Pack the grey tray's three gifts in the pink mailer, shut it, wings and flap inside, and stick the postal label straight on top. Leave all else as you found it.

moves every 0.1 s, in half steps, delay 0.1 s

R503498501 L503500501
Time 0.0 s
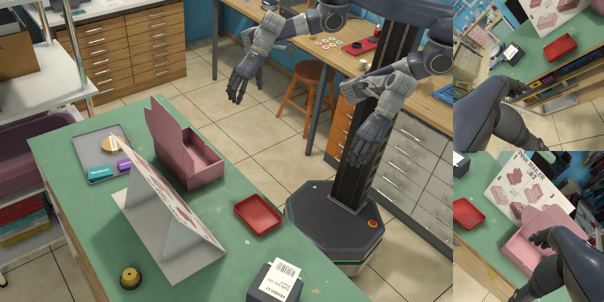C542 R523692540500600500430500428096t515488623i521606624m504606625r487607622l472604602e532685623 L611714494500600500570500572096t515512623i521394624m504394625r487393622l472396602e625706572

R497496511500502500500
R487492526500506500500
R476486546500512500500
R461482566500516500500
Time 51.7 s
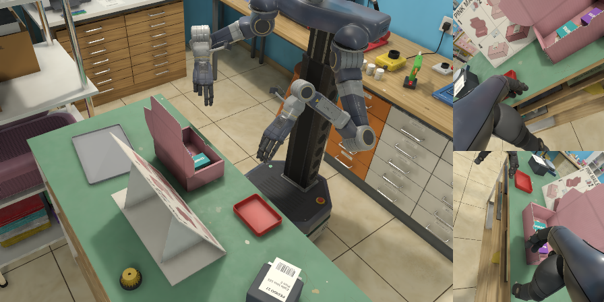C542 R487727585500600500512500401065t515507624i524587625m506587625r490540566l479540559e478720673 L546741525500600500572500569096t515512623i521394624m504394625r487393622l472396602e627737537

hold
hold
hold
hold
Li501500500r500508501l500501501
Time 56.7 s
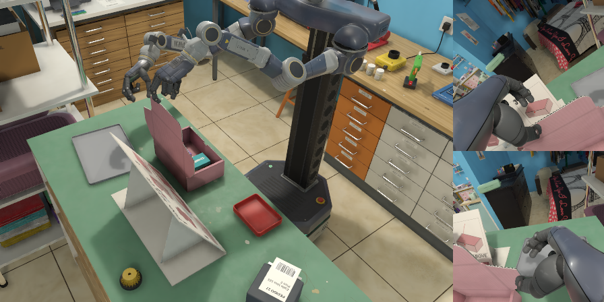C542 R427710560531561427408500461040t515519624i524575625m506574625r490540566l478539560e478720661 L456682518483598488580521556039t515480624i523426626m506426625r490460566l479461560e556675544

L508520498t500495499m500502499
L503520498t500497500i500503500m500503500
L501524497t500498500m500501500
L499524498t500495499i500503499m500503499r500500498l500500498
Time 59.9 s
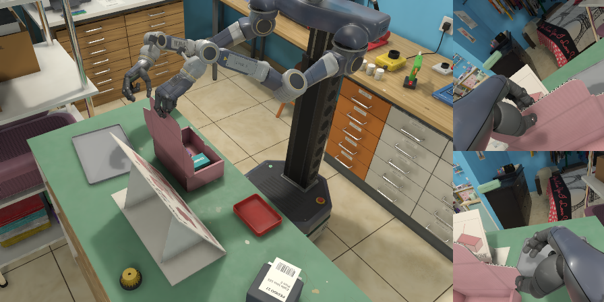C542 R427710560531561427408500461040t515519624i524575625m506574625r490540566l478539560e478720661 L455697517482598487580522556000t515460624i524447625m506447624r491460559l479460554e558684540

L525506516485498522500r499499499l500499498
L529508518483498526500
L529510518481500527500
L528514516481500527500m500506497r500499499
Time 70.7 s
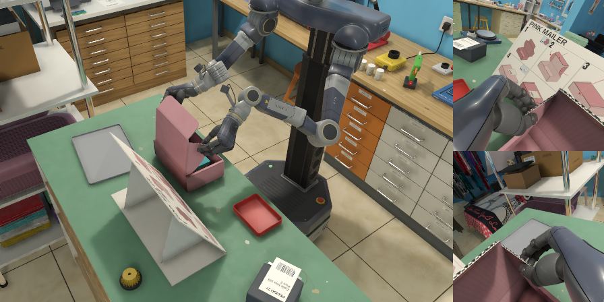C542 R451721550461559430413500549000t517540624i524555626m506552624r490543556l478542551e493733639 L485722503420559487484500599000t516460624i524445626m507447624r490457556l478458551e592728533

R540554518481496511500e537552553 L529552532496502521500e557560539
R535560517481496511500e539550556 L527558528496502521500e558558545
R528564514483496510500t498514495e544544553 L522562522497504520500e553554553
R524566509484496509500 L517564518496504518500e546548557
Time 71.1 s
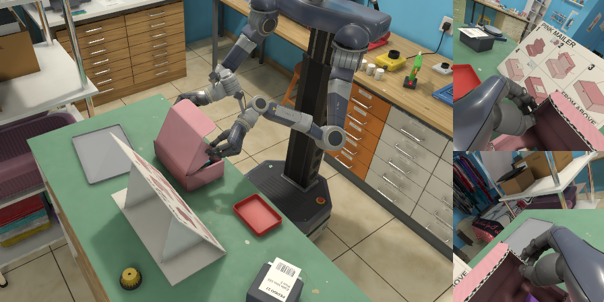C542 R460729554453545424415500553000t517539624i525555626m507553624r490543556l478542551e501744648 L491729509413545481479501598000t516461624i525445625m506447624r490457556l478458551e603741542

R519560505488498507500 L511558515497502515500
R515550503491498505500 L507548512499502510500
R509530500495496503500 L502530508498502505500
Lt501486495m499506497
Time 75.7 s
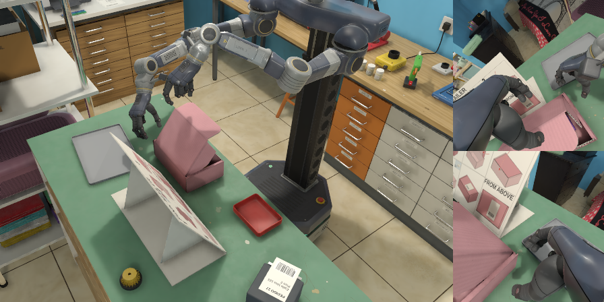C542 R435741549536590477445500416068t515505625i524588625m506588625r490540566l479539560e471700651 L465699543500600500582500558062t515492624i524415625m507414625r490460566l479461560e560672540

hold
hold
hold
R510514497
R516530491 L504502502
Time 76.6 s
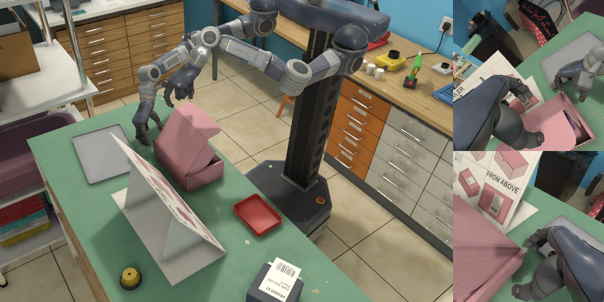C542 R438749547536590477446500416068t515505625i524588625m506588625r490540566l479539560e472704650 L466702543500600500582500558062t515492624i524415625m507414625r490460566l479461560e560675538

R520510498 L515550505498500501500e516526484
R519506501e499500503 L513546506498500504500t500499500i500501500
R513502502 L510542506497500506500t501495500i499503500m500503500l500500499
L507540505493500511500t501489499i499506500m500505499r500500498l500500497
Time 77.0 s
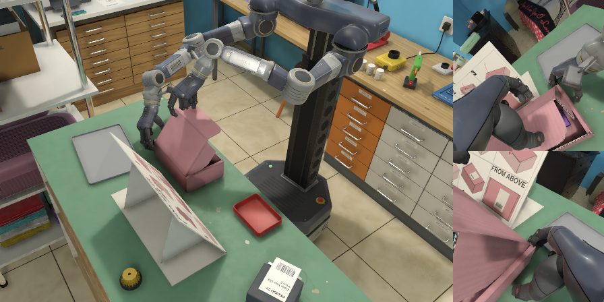C542 R442753546536590477445500416068t515505625i524588625m506588625r490540566l479539560e472706651 L468713544499600499582502558061t515492624i524415625m507414625r490460566l479461560e564680534

L505536502487500517500t502482499i499509500m500509499r500500497l501500497
L504528500483500523500t501482498i500509500m500509499r500500497l501499497
L503524498481500527500t501481497i500510499m500510499r500500497l501499498
Ri500498501 L503522498481500527500t500502500i501499500m500501501r500500503l500501503
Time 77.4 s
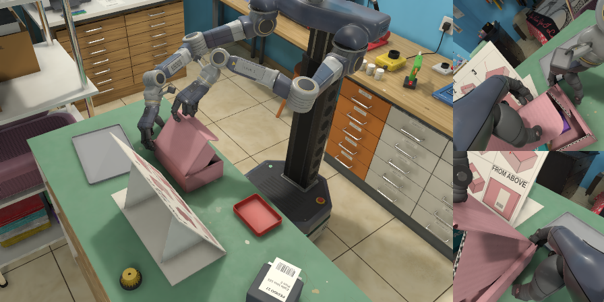C542 R442753546535590476445500416069t515505625i524590625m506588625r490540566l479539560e472706651 L468720545487599490581516557042t515480624i523423625m506423624r490460563l479460557e568686531

Ri500497501 L504522500479500528500t500499500i500501500m500499500r500500503l500501503
L503522501478500531500t501499500m500499500r500499501l500500501
Ri500496500 L503520501478500531500t500500501i500501500m500501500r500500501l500500501e517530493
Ri501495500 L504520500478500531500t501502501i500502500m500503501e514532497
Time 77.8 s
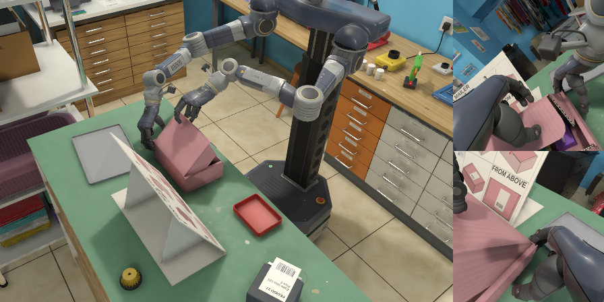C542 R442753546535590476445500416069t515505625i523591626m506588625r490540566l479539560e472706651 L468724545469592478576538553040t515480624i524426625m507425625r490460565l479461559e572693528

L505520502478500531500t501498500i500501500m500500501r500500501e513538499
L508524502478500531500t501492499i500503500m500501500r500499499l500500499e511542503
Ri500495500 L512530505480498530500r500500498l501499498e510544506
L516536507481498527500r500500497l501500497
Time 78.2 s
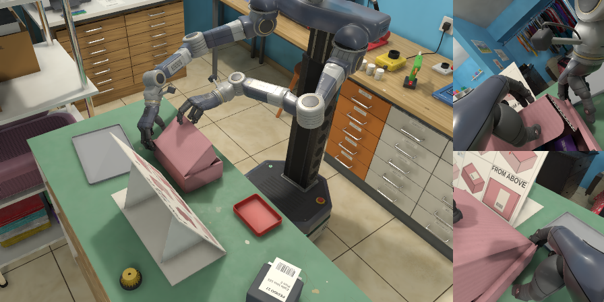C542 R442753546535590476445499416069t515505625i524590625m506588625r490540566l479539560e472706651 L469728545447577463563564544035t515478624i523428625m506427625r490460565l478461559e576700527

Ri500494500 L517538509483500523500l500499498
L518540511488500516500t501500500r500499498
L518538511496500505500
L514532508502500495500
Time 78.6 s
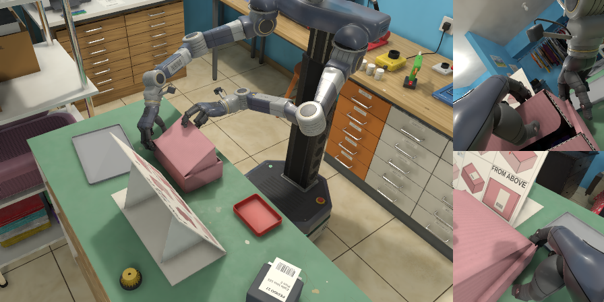C542 R442753546535591476445500416068t515505625i524589625m506588625r490540566l479539560e472706651 L472735547436563456551578536031t515474623i524428625m506427625r490460562l478460556e578709529

L512518505510498485500t500499500i500501500e501496497
L508506502517498477500t500499500i500499500m500499500r500501501e499484494
Ri501494500 L505500502519500473500t500499500i500499500m500498500
L506500503520500470500i500501500m500500499
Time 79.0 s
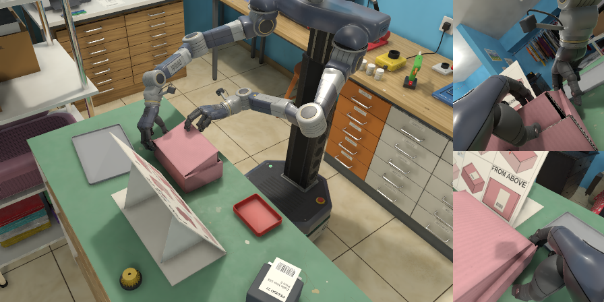C542 R442753546535590476445500416068t515505625i524589625m506588625r490540566l479539560e472706651 L474739549443571460558570541037t515478624i524425626m507425625r490459562l478460556e578709529

L506500503522500469500t500501500i500499500m500499500e492470493
Ri500497501 L506502503522500469500t500503500i500498500m500497500
Ri500499501 L507508505520500470500i500497500
L507516505521500472500m500497500
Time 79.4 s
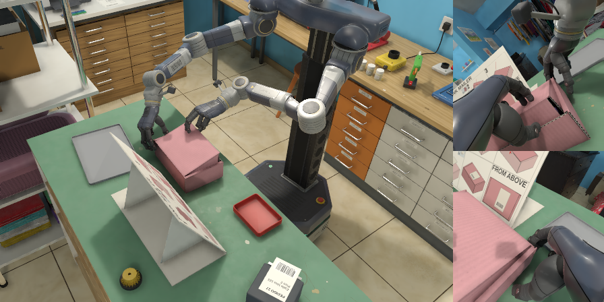C542 R442753546535590476445500416066t515505625i524585625m506588625r490540566l479539560e472706651 L476740550460587472572549550039t515477624i524423626m507422625r490460563l478460556e577704527

Ri499500500 L506522503518500476500t500501500
L505524504513500483500
Ri500501500 L504524502507500489500i499500499m500501500e495498503
R503498501 L504520502m500502500
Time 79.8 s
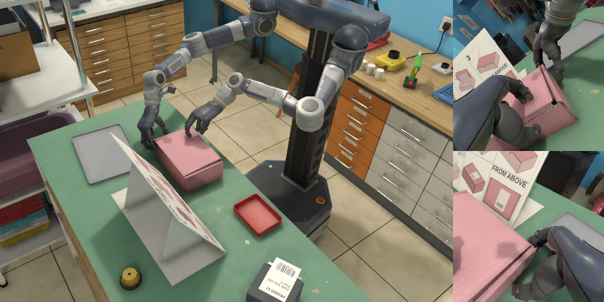C542 R442753546535590476445500416067t515505625i523586626m506588625r490540566l479539560e472706651 L478744551476596484578529555044t515479624i524420626m507419625r490460563l478460556e576703528

Ri501501500 L503512501i500502500
Ri500502500 Lm500503500
L504506500502500499500m500504501
L503506501
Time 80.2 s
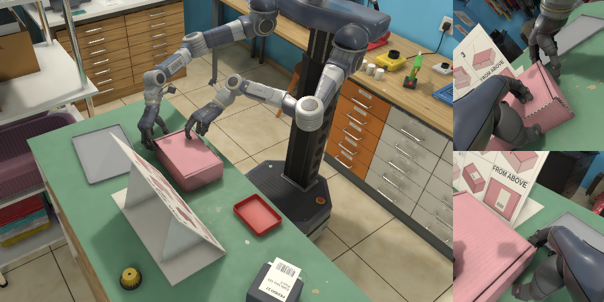C542 R443753546535590477445500416067t515505625i524587626m506588625r490540566l479539560e472706651 L478746551478596484579527555045t515479624i523421625m506418625r490460563l478460556e575702528

L503506501i500502500m500505500
Li500502500m500505500
R495492503 L503496501m500506500
R481484504 L503474501
R473468509 L512456498m500505500
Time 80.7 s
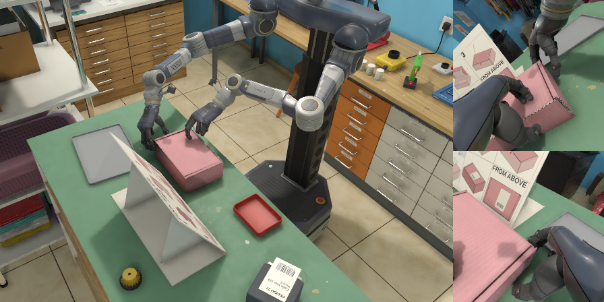C542 R442752546536590477445500416068t515505625i524588626m506588625r490540566l479539560e472706651 L478746551478596485579526555043t515479624i524422625m507420625r490460563l478460556e575702528

R473448518501498502500 L530448492t500503500i500499500m500499500r500500501l500500501e516476484
R479442528501494506500i500502500m500499500 L554460485t500504501r500500502l500500502e538482474
R487456537502488508500t500506500i500499500m500497500r500500499l500500499 L578482479t500504501m500497500e564498466
R491470544503484510500t500502500r500501500l500500499 L581498477r500500502e571502467
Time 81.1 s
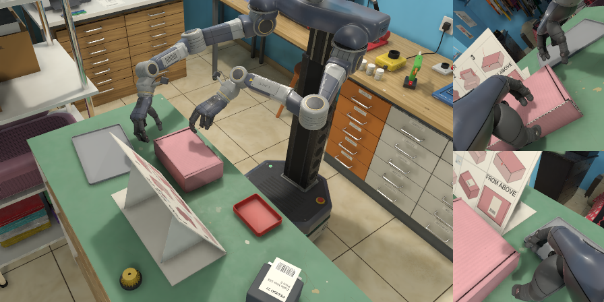C542 R436743550534591478447499415068t515505625i524589626m506588625r490540566l479539560e471701651 L484737550479597485579526555044t515482624i524422625m506423625r490460564l478460557e579698524

R492478551502480512500t500503500m500496500r500500501l500499500 L563502481l500501501e556504477
R493480557503478514500t500503500i500498500m500495500r500500501l500500501 L538502490t500501500
R493482561503476514500i500497500 Ll501501501
R493482561503476514500t500504500i500491500m500495500 L504500500
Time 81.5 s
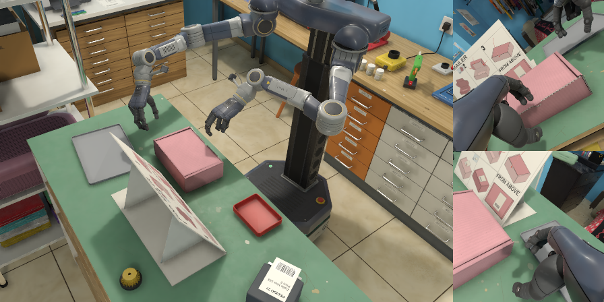C542 R433738561529595484460497408061t515509625i524587626m506583625r490540566l479539560e470699659 L497737546478597485579526555047t515484625i524422625m507421625r490460565l478461559e592699519

R495484560504476516500t500504500i500496500
R495484560504476516500i500497500m500495500e498488533
R495482560503476514500t500504500i500495500e497484531
R495482560503476514500t500504500m500495500
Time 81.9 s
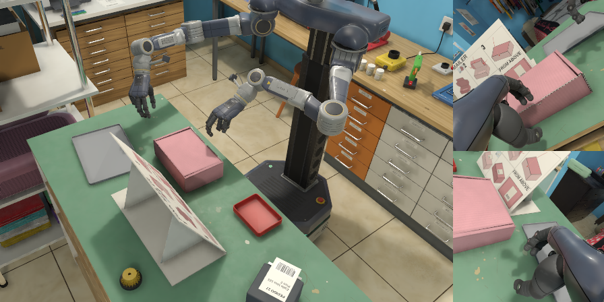C542 R432735573521597491475496403051t515513625i524581626m506579625r490540566l478539560e469698667 L497737545479597485579526556048t514485625i524422625m506421625r490460566l479461559e592699519

R495482560504476516500t500504500i500494500
R495482560504476516500t500504500i500493500m500495500
R495482560503476514500t500504500
R498484557503476514500t500505500i500495500m500496500
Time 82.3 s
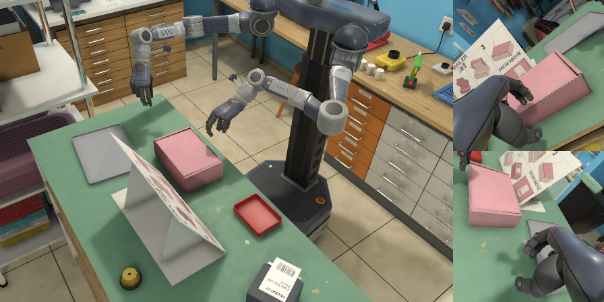C542 R430732586510599496494497400041t515518625i524575626m506573625r490540566l478539560e470696675 L497737545479597485579526556048t514485625i524422625m507421625r490460566l479461559e592699519

R497486548502480512500t500505500
R498490533502486508500t500503499i500497499l500500499
R500494516t500509498i500495498m500495498r500500498l500500498
Rt500501500i500500499m500499500r500500499l501500500
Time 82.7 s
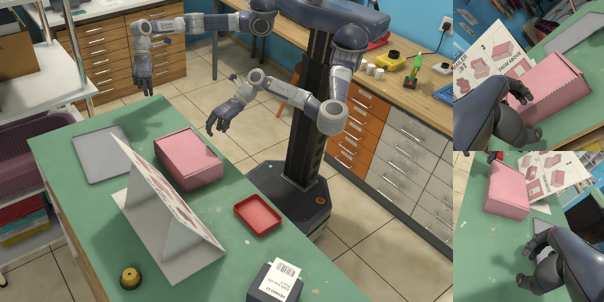C542 R428729598500600499511499401030t515524624i524568626m506569625r490540566l478539560e470695681 L497737546479597485579526556048t514485625i524422625m507421625r490460566l479461559e592699519

Ri500502500
Ri500503501m500502501r500500501l500500501
Rt500499500
B500501500
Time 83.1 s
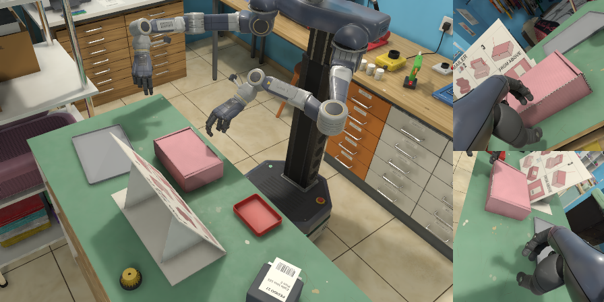C542 R428728599500600500511500401027t515525624i524568625m506568625r490540566l479539560e470695681 L497737545479597485579526556048t514485625i524422625m507421625r490460566l479461559e592699519

B502508502
B506521505
B511535507
B514546509
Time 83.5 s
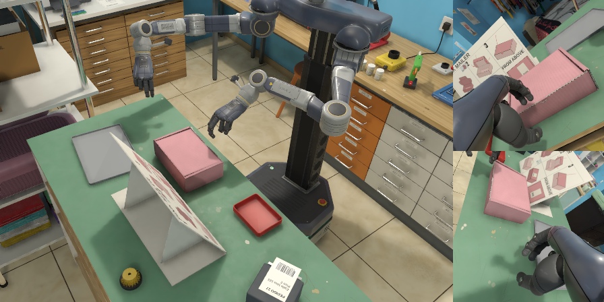C542 R430729593501600499512499401028t515525624i524569625m506568625r490540566l478539560e472695676 L500737541479597484579526556048t515485625i524422625m507421625r490460566l479461559e595699515

B515553511
B516555512
B515551511
B513543509
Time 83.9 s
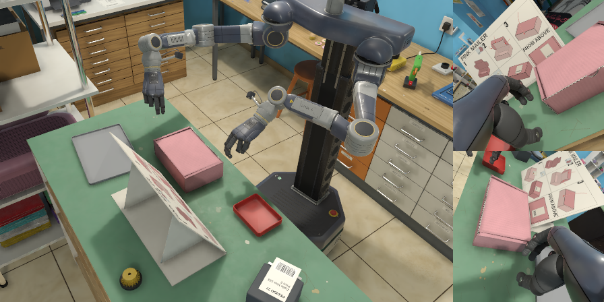C542 R442728567500600500515500401028t515525624i524569625m506568625r490540566l478539560e481695652 L514738517479597485577526559048t514485625i524422625m507421625r490460566l479461559e610699495

R498500508500500500500 B509531507
B505517504
hold
hold
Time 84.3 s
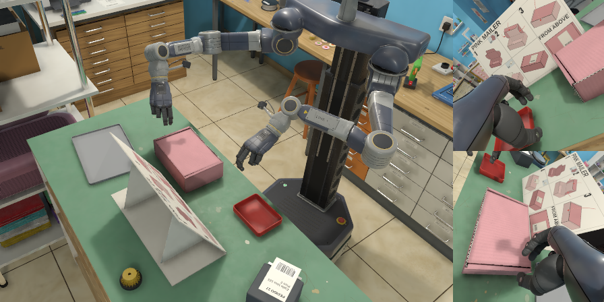C542 R451728551500600501517501402028t515525624i524569625m506568625r490540566l478539560e488695637 L524738502479597484575526560048t514485625i524422625m506421625r490460566l479461559e619699482

hold
hold
hold
hold
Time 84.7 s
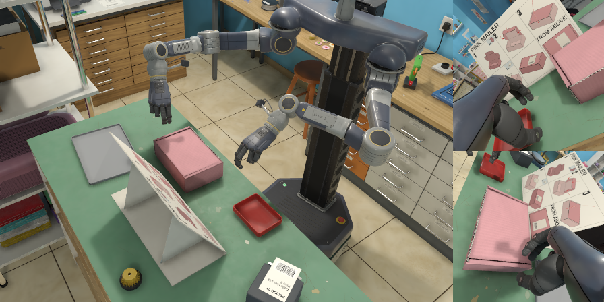C542 R450729553500600500517500401028t515525624i524569625m506568625r490540566l478539560e488695637 L523737504480597484576526560048t515485625i524422625m506421625r490460566l479461559e619699483

R504498500
hold
hold
hold
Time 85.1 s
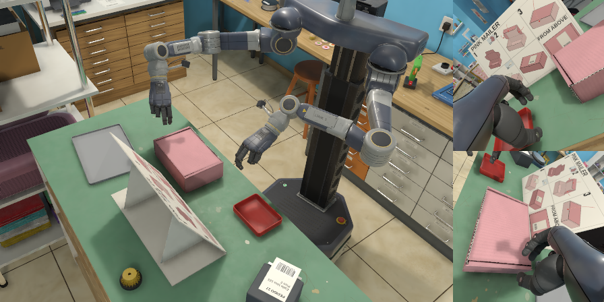C542 R450728552500600500517500402028t515525624i524569625m506568625r490540566l478539560e488695637 L523737503480597484576526560048t515485625i524422625m506421625r490460566l479461559e619699483

L511496480498498504500m500501500
L523494455494494506500t501499500i500501500
L536492429489490509500t501494499i500503499m500503499e556500489
L544490411486488512500t500497500i500503500m500502500e570498490
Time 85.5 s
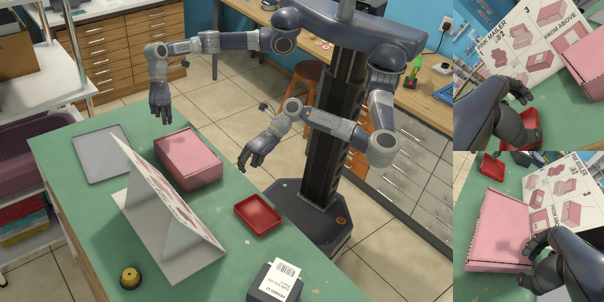C542 R450729552500600500517500402028t515525624i524569625m506568625r490540566l478539560e488695637 L525737499478596481574529561047t515484625i524422625m506422625r490460566l479461559e623700482

L548488399485486513500t500494499i500503500m500503499e579504494
L551488395485486513500t500500501m500502500e582510499
L550488393485486513500t500496500i500502500m500502500e578510504
L550488393485486513500t500500501e569510509
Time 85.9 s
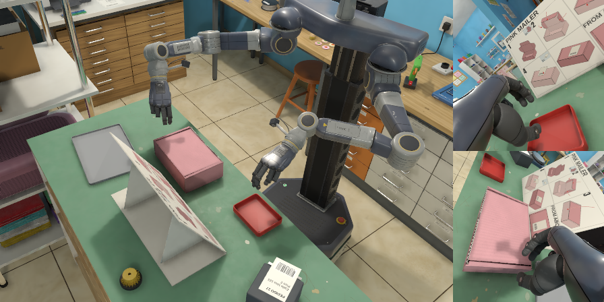C542 R450729552500600500517500402028t515525624i524569625m506568625r490540566l478539560e488695637 L535734474471590467563544564039t515480624i524426625m506425625r490460566l479461559e640700480

L550488393483486514500t500495499i500502500m500502500e564512512
L550488393483486514500t499500500e556516514
L549488396485486513500t500501500e546518515
L549488396485486513500t500501500i500502500m500502500e537520516
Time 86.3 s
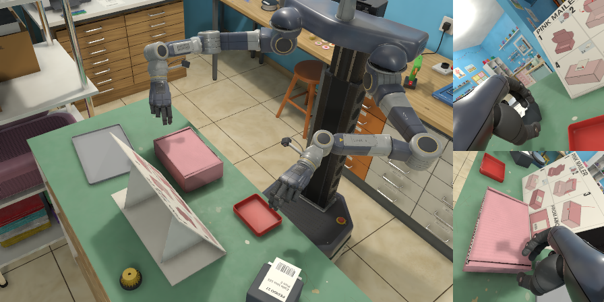C542 R450729552500600500517500402028t515525624i524569625m506568625r490540566l478539560e488695637 L545731450466582454551557564034t515477624i523428625m506427625r490460566l479461559e654703483

L547488400485486513500t501496499m500501500e528524516
L543490409485488513500t500499500m500502500e520524514
L534492430488490511500t500496500i500501500
L522494453492492507500t500502500i500499500m500499500
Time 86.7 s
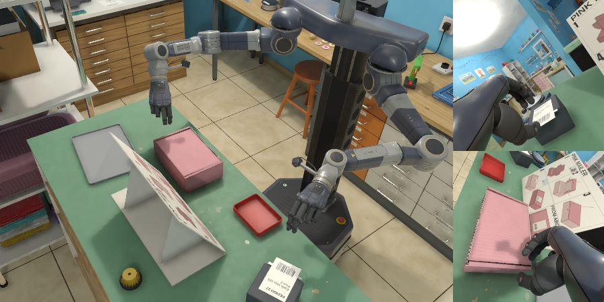C542 R450728552500600500517500402028t515525624i524569625m506568625r490540566l478539560e488695637 L554729428464573442539568562031t515476624i523430625m506429625r490460566l479461559e661707486

L510496478t500501500i501500500m500500501
hold
Li500501500m500501500
hold
hold
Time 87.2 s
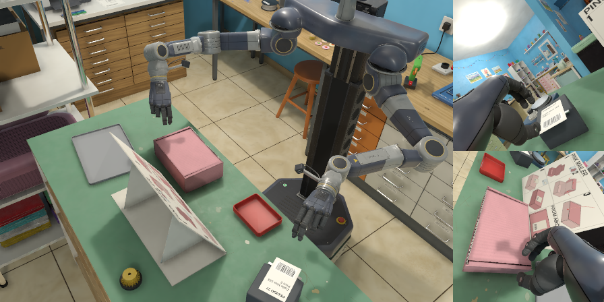C542 R450728552500600500517500402028t515525624i524569625m506568625r490540566l478539560e488695637 L556729424464571439536570561031t515476624i524430625m506430625r490460566l479461559e662709487

hold
hold
L500496504
hold
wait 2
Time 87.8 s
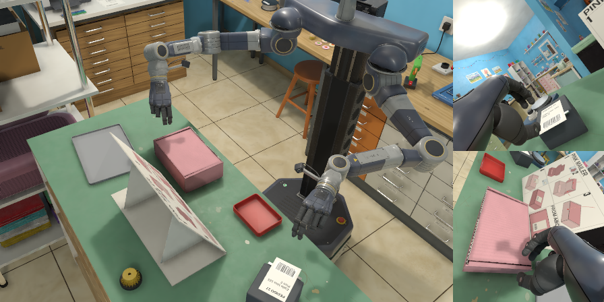C542 R450728552500600500517500402028t515525624i524569625m506568625r490540566l478539560e488695637 L556728424464571439536570561031t515476624i524430625m506430625r490460566l479461559e662709487

L499512494493500504500
L494528485488500507500
L488544479484498512500e474564524
L486550476479498512500e465572531
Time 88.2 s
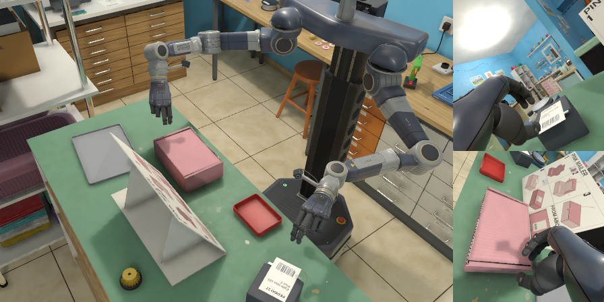C542 R451728552500600500517500402028t515525624i524569625m506568625r490540566l478539560e488695637 L555732421462566435533575557031t515476624i524430625m506430625r490460566l479461559e661715489

L486550476481498511500e462566531
L487544477486500508500t500498500i500502500m500502500
L488532479490500506500t500496500
L490522478t500498500i500502500m500503500
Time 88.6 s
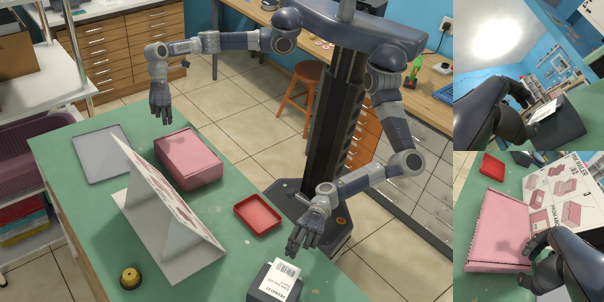C542 R450729552500600500517500402028t515525624i524569625m506568625r490540566l478539560e488695637 L551742416458555428527584548029t515475624i524431625m506431625r490460566l479461559e654727494

L490514478497500502500t500498500m500501500
L490508478t501492498i499504499m500504499r500499498l500500499
L493504488t500498500i500501500m500501500r499500500l500500501
Lt500493499i500503500m500504499r500500499l500500499
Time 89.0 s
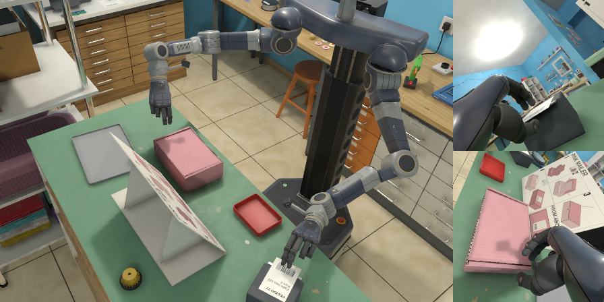C542 R450728552500600500517500402028t515525624i524569625m506568625r490540566l478539560e488695637 L548745411458553427526585546020t516470623i523434625m506434625r490460565l479461559e648728494

Lt499502500i500499500m500500501r500500501l500500501
Lt499500501i500502501m500503501r500500501
Lt500500501i500503500m500504500
Lt500498501i500504500m500505500
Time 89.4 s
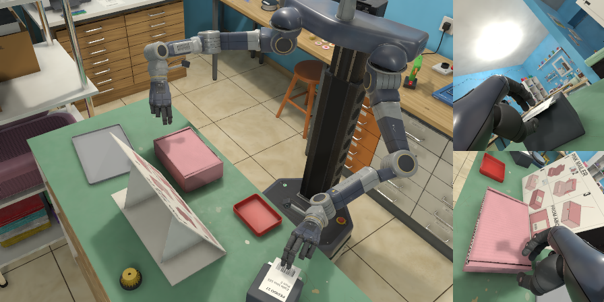C542 R450728552500600500517500402028t515525624i524569625m506568625r490540566l478539560e488695637 L548745411458553426526585546019t515470624i523435626m506436626r490460566l479461560e647728494

Lt500496500i500506500m500505500
Lt500496500m500505500
Lt500496500i500505500m500505500
Lt500496500i500506500m500505500
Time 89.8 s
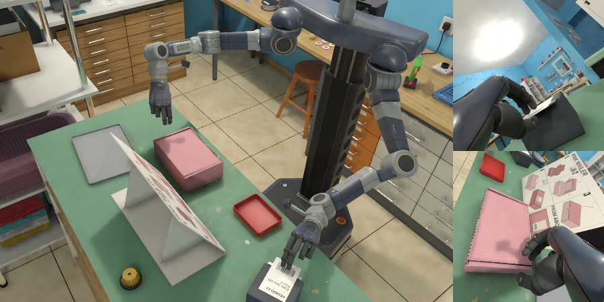C542 R450728552500600500517500402028t515525624i524569625m506568625r490540566l478539560e488695637 L548745411458553426526585546008t515465624i523441626m506443625r490460566l479461560e647728494

Lt500496500i500506500m500505500
Lt500496500i500506500m500505500
Lt500495500i500503500m500500499
Lt500496499i499503499m500503499
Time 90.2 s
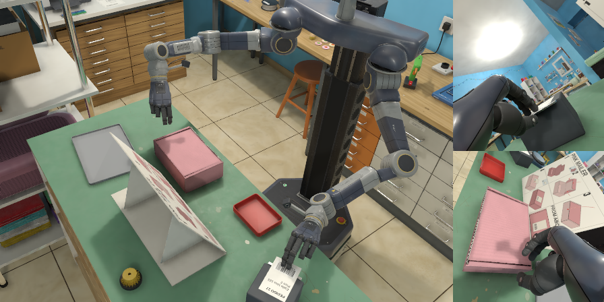C542 R450728552500600500517500402028t515525624i524569625m506568625r490540566l478539560e488695637 L548745411458553426526585546001t515463625i524447626m507447626r490460566l479461560e647728494

Lt501490496i499506497m499506497r500500498l500500498
Lt501485494i498509496m499509496r500500497l501500497
Lt502483493i497510496m499510495r500500497
Lr500500497l501499497
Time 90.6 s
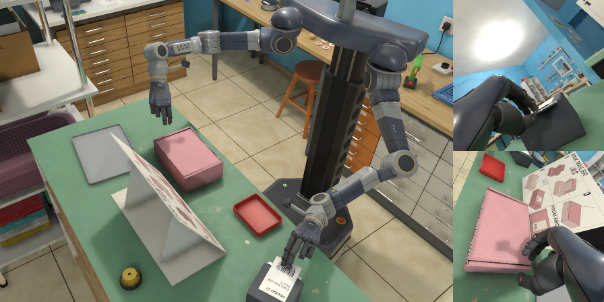C542 R450728552500600500517500402028t515525624i524569625m506568625r490540566l478539560e488695637 L548745411458553426526585546000t515461624i524448626m506447626r490460564l479461558e647728494

Lr500500497
Li498510496r500500497l500500498
Lr500500497l500500498
Lt501486495l500500498
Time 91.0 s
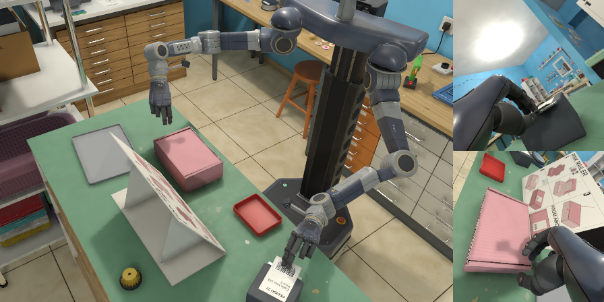C542 R450728552500600500517500402028t515525624i524569625m506568625r490540566l478539560e488695637 L548745411458552426526585545000t515460624i523448626m507447626r490460560l479460555e647728494

L503500501r500499497l500499498
L502490499
L501476497
L500466496r500499499l500499499
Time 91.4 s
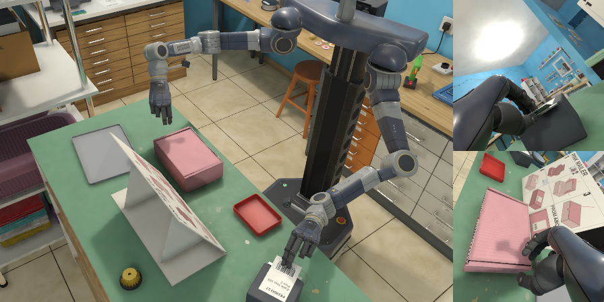C542 R450729552500600500517500402028t515525624i524569625m506568625r490540566l478539560e488695637 L548743410458553426526585546000t515460624i523448626m507448625r490459557l478459552e647728493

L500462496498500501500
L499458494495500503500
L497454495491500505500r499499499l500499499e493484488
L497452495488500507500e493484488
